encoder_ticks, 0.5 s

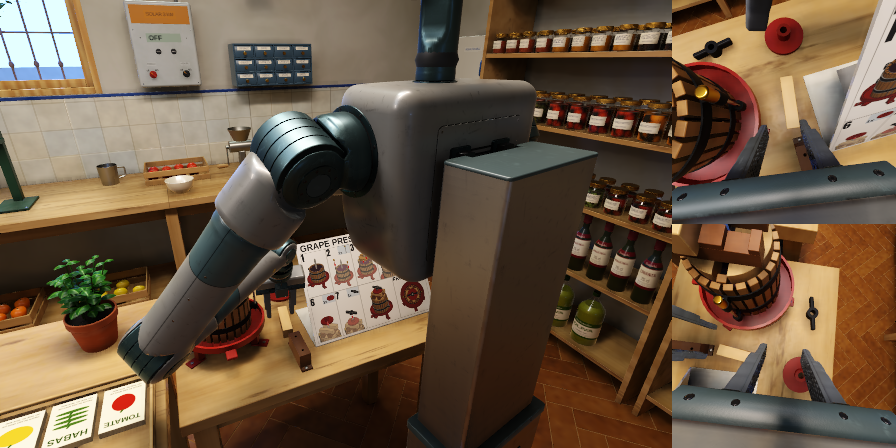R joints 60 14 -79 84 -114 69 -13, 614 86 931, 6 36 -93, 98 -18 -1, 58. L joints 23 34 -61 125 -158 90 50, 449 125 863, 32 -10 -94, -31 -95 0, 54. Torso joints 882. Base. Camera -385 484 1528, 76 -51 -40, -56 -83 -1
2731,2203,1148,3006,745,2829,1905,58,2307,2440,1350,3468,245,3069,2618,54,882,0,0,2048

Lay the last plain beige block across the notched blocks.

2670,2208,1151,2812,780,2712,1718,58,2310,2388,1335,3360,219,3009,2597,54,882,0,0,2048
